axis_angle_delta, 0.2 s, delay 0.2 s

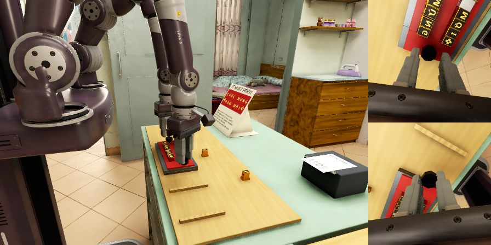R 344 -138 85, -1 -2 -100, -79 -61 2, 24. L 342 82 76, -1 1 -100, -98 -21 1, 33. Base. Camera 204 -662 375, 25 91 -32, 97 -26 0

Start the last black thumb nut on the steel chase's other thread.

right position: -0.1 4.9 -0.3; rotation: 0.05 0.01 1.00 19.4; gripper: 0.0
left position: 0.0 0.1 0.0
base: 0.0 0.0 0.0
